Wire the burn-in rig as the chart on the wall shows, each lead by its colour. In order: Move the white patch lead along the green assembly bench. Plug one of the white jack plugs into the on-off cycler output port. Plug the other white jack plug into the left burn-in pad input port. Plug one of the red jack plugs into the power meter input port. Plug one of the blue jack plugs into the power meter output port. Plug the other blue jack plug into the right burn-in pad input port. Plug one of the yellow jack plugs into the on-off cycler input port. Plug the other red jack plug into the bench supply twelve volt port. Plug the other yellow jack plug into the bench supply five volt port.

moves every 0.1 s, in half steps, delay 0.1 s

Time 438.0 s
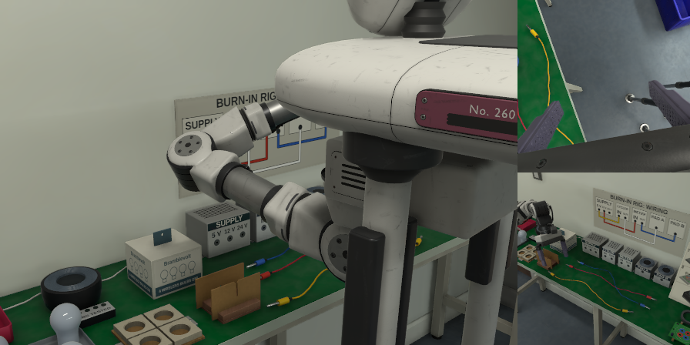C517 R575588524544589510550485415110e471573496

hold
R492502500
R480504502500498500495
R462508505501496502500
R446510508501494502490
R428514509501494502500
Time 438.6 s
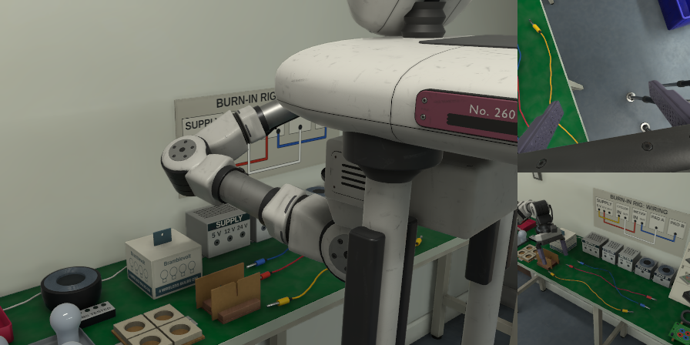C517 R568589525543590512552486416103e466575492

R411518510501492502490
R397520512501492504500
R389520513501490504495
R385522514501490504500
R385522514501490504494
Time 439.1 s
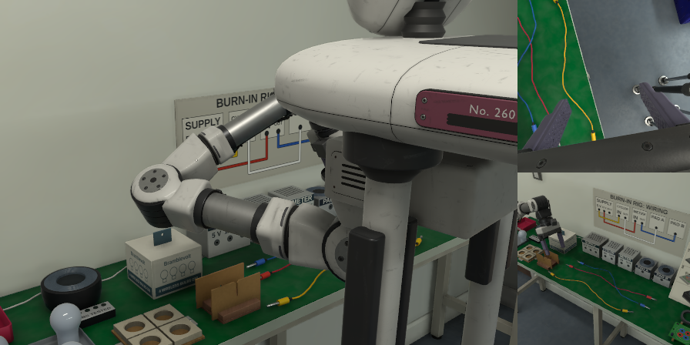C517 R546594527540590515558488420088e457583478

R385524514502490506500e475542430
R385522514502490506494e481542437
R383522515501490504500e486536440
R385522512499490504494e485506429
R385524512499488504500e486488427
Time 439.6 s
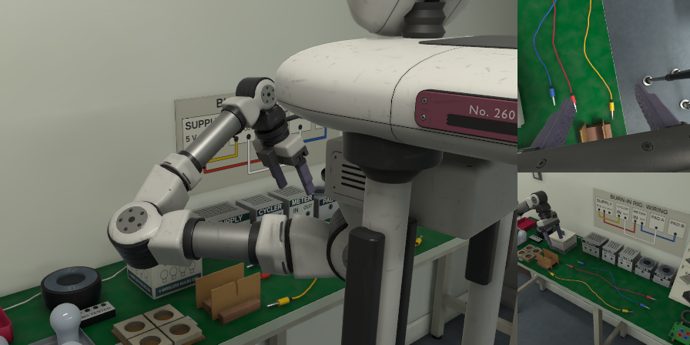C517 R514600531536591520565490425070e450594457

R385522512502488506494
R383524515502490506500
R383522515501490504494
R385522514501490504500e497496461
R385522512501490504494
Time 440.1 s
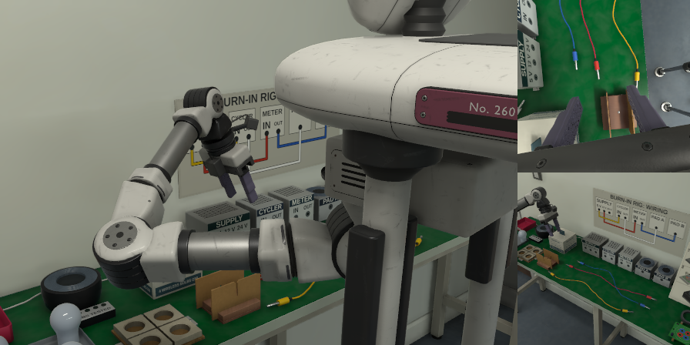C517 R485606534531592523572493431058e449595444

R385522512500490506500
R385522514500490506494
R385522514500490506500
R385522514501488504494
R385522514501488504500
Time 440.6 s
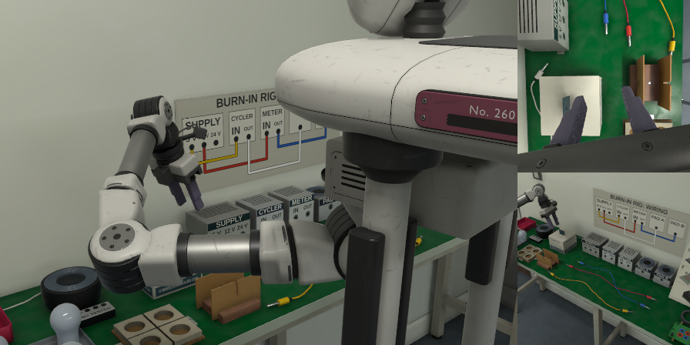C517 R456611537526593526578496438040e448594441

R385522514502490506494
R385524514500490506500
R387526513500490506496
R394536515499492504500
R403548517499492504500
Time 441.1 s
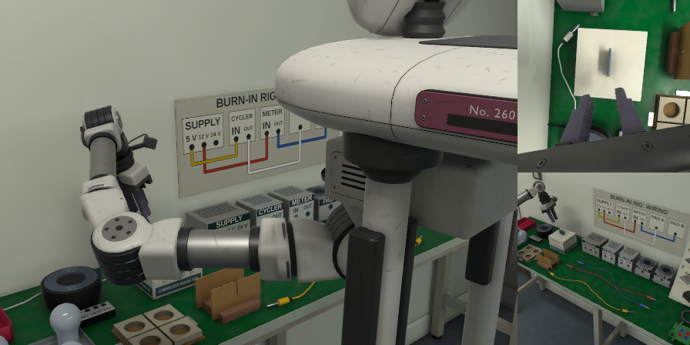C517 R427618540520594528583498445030e449592446

R420562518497494505500
R435572520496494507500
R451580519495496506500
R464582519495498506500
R476578516495500506500
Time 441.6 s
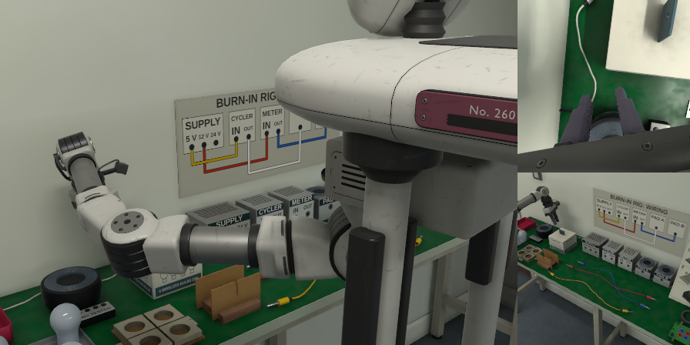C517 R412634544516595526585499448030e450594453

R481570514495500506500
R486556510497500503500
R490542507497500503500
R495524504
hold
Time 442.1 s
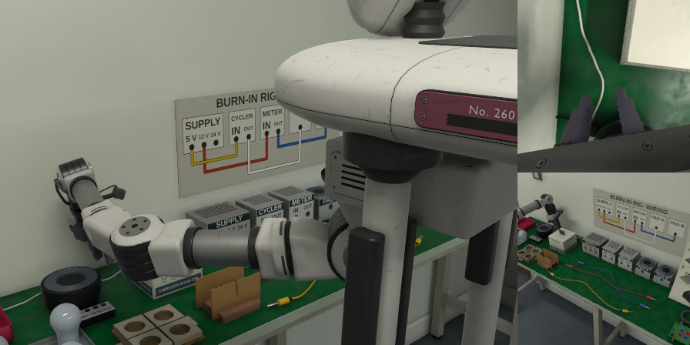C517 R408649546513597522585500448030e451599459

hold
hold
R501512504
R502526508
R505540511
R505542509
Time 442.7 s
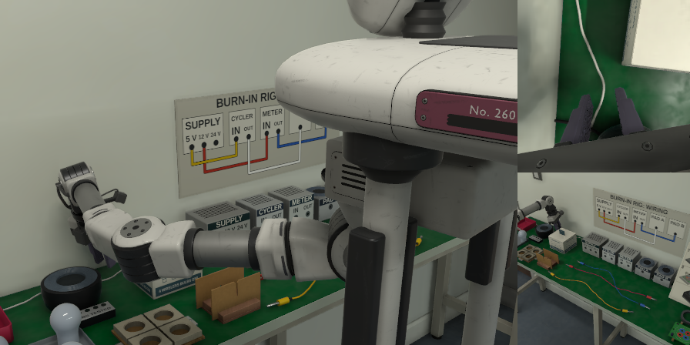C517 R408652547513597522585500448030e452601460

R504536505
R503528503
R501516502
hold
hold
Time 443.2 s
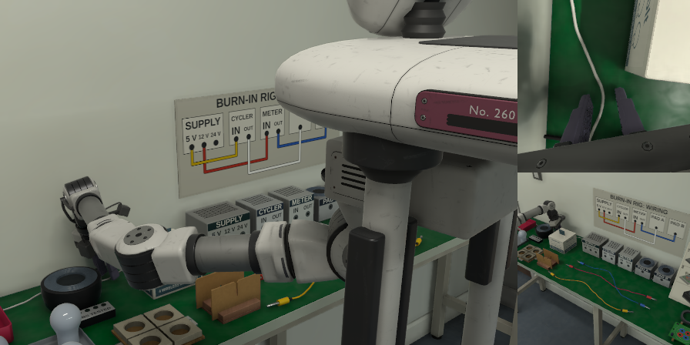C517 R409660549513597522585500448030e453604461

hold
R500502500
R500504500
R500508500
R500508500
R500508500
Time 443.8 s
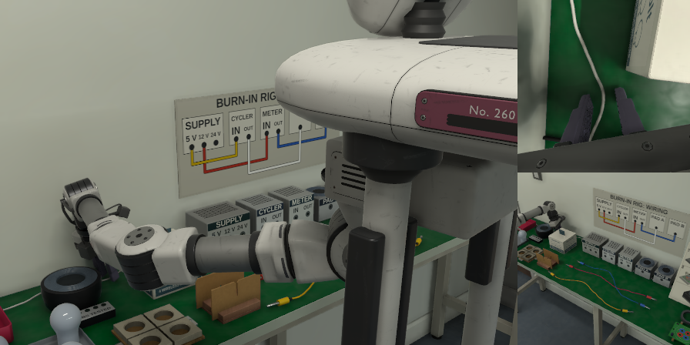C517 R409661549513597522585500448030e453605462

R500508500
R500508500
R500500500
hold
hold
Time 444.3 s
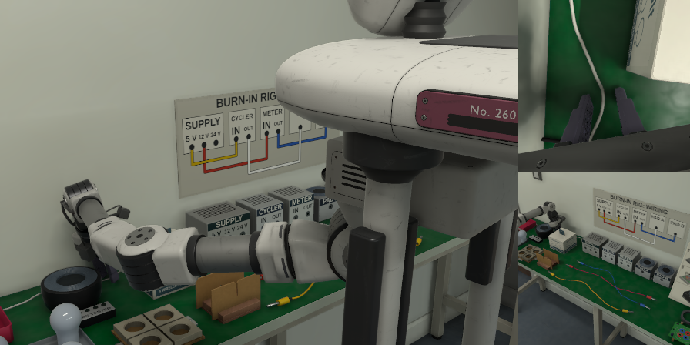C517 R409661549513597522585500448030e453605462

hold
hold
hold
R500500500500500500470
hold
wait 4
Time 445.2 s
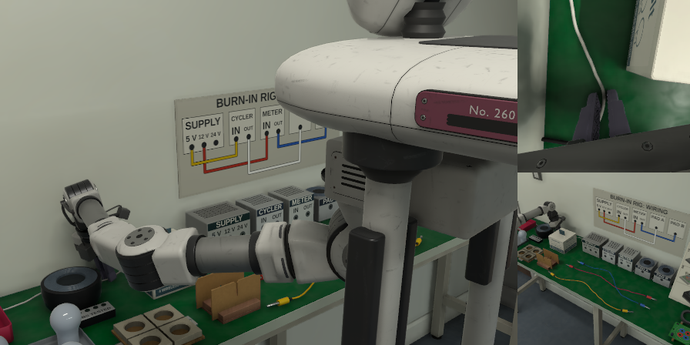C517 R409661549513597522585500448005e453605462

hold
hold
R500494500501496498500
R499486502503490497500
R497474505507484496500
R496464507509480495500
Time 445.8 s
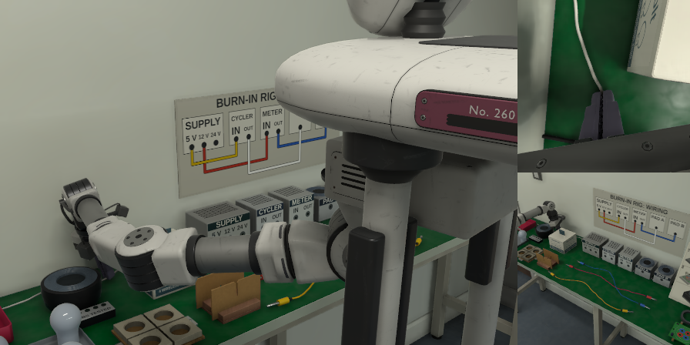C517 R409659549513596525588500453002e452605460

R494454508513476494500
R493448512515470495500
R502444520515470495500
R514444527515474495500
R532450536513482496500
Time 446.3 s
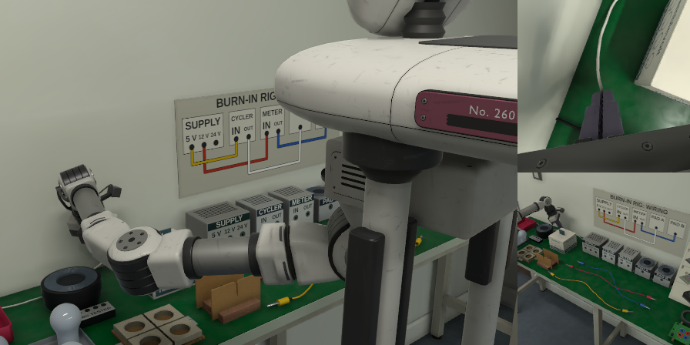C517 R409646553510592539597500475002e451603455

R542456544511490497500
R551462549510494497500
R552464549510496497500
R554464548510496497500
R552462549510496499500
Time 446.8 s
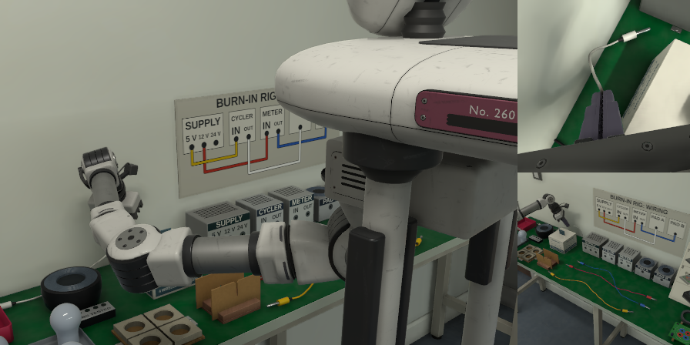C517 R421636565509588547598500481002e451602456

R554462548508494500500
R552462549508494498500
R552462549510494497500
R552462549510496499500
R549464546510496499500
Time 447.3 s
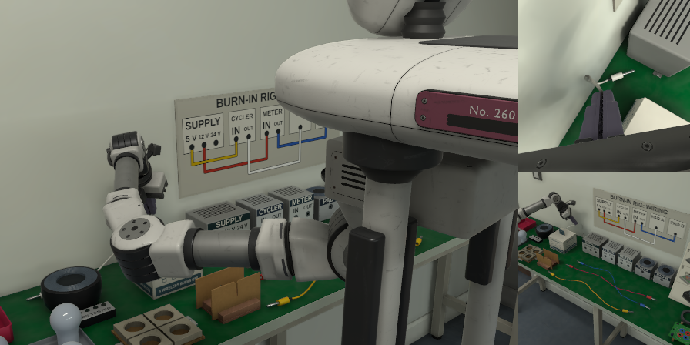C517 R433627576508584554599500486002e452600460

R546466540508496500500e506496525
R535476533506496498500
R526484523504498499500
R512490513
hold
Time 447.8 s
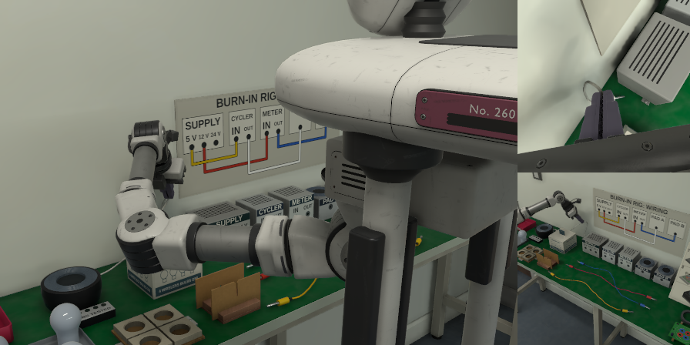C517 R442621584507581558599500489002e453598465

hold
hold
hold
hold
R502492499
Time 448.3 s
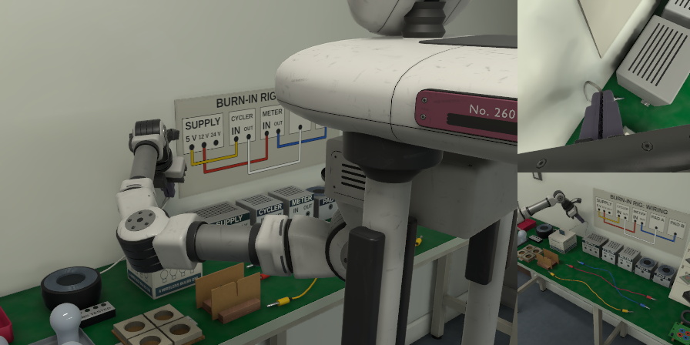C517 R442620584507581558599500489002e453598465

R502480499
R502464499502500499500
R502454499
R502444499
R504434499
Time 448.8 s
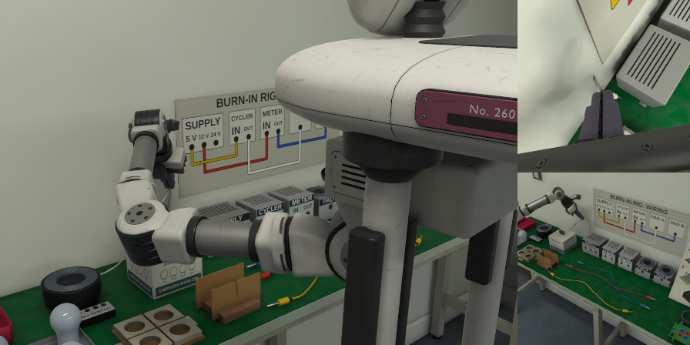C517 R443612584507581559599500489002e453594466

R504426499502500501500
R504422499
R504418499502500499500
R506418500502500499500
R511420501
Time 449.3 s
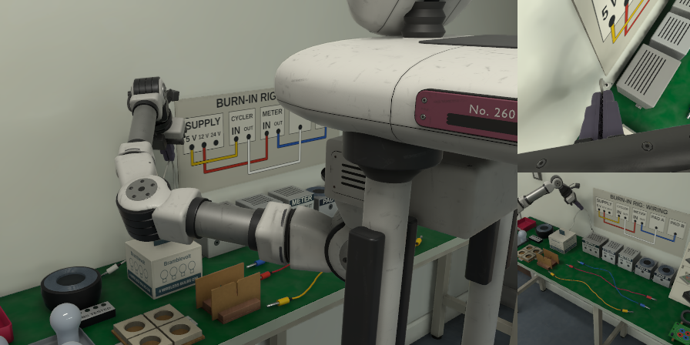C517 R443594584507580560599500488002e453585468

R518426503502500499500
R537440505504500499500
R555458508
R569478508
R575492505502500499500
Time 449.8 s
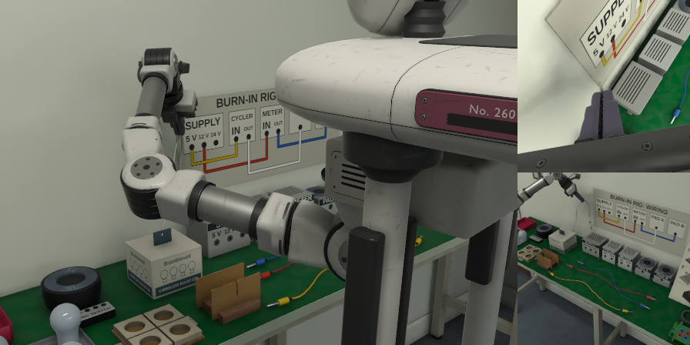C517 R452579585507578562599500489002e455576470

R574500488502502499500e495514489
R566502470502504499500
R556500452502504499500
R547500442502504499500
R542502437501504498500
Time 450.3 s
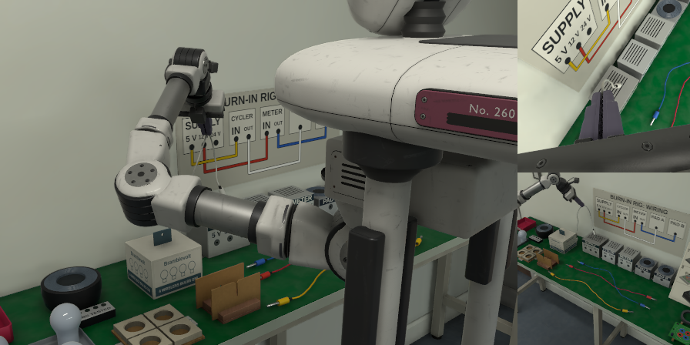C517 R470578577508577563599501487002e452578464

R541504435499506498500
R541502435
R541500435500506500500
R547502442500506500500
R554506452500508500500
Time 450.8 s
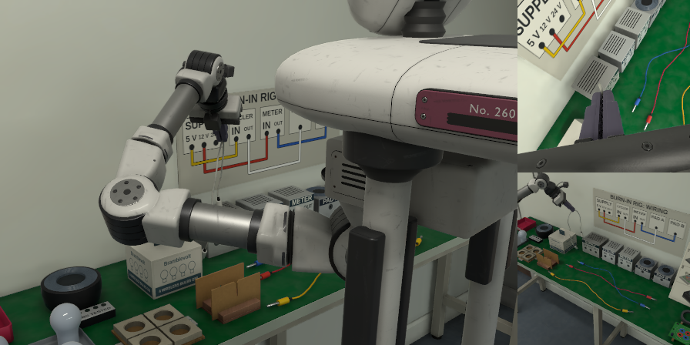C517 R479579563511577563599501483002e450580454

R563510487499510498500
R565512522499512498500
R560516553500512500500e513500563
R549514566500510500500e514502567
R545514572500508500500e520496573
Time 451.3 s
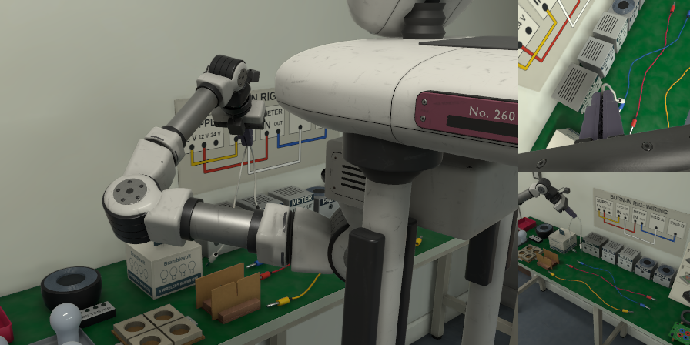C517 R495582567517577562596500474002e451582461

R543512573502508499500
R549518571502508499500
R549516571502506499500
R554522567501506502500
R559526564
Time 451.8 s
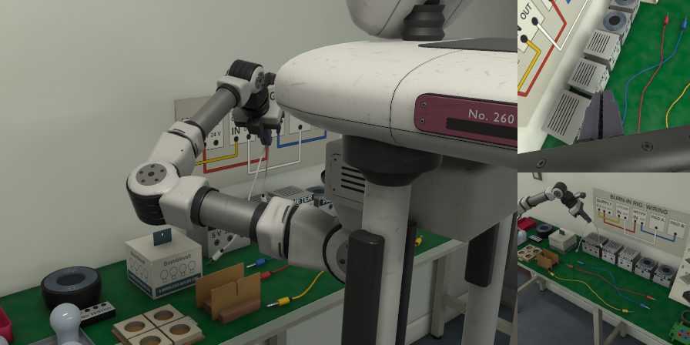C517 R506586584520577561595500468002e456580474

R562530561500504500500
R566534557
R567536555502502499500
R568538552502502499500
R568536552
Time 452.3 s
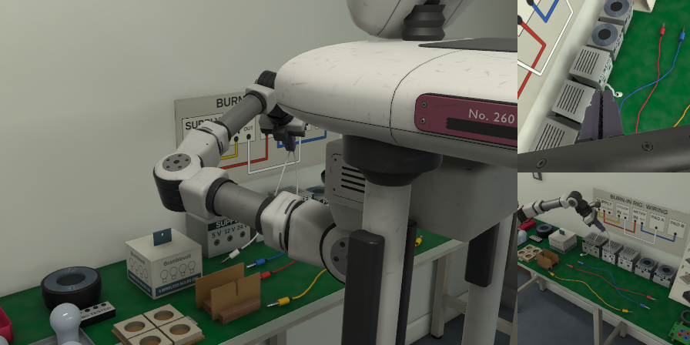C517 R523595600522577560594500465002e466581492

R570538552500502500500e544516556
R568538551
R565536549
R558532545
R552526541502502499500
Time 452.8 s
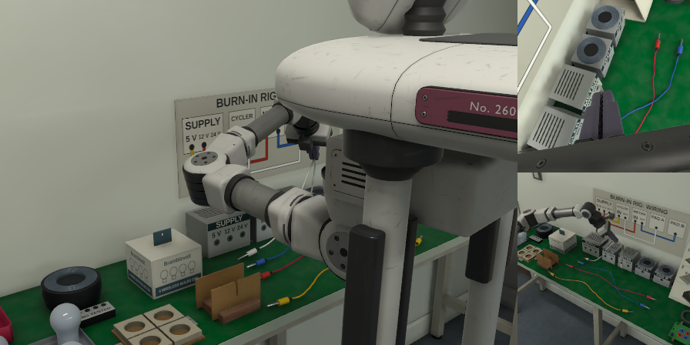C517 R540604613523577560594500465002e478583506

R543522533
R535520527
R527514519
R519510515
R511506507
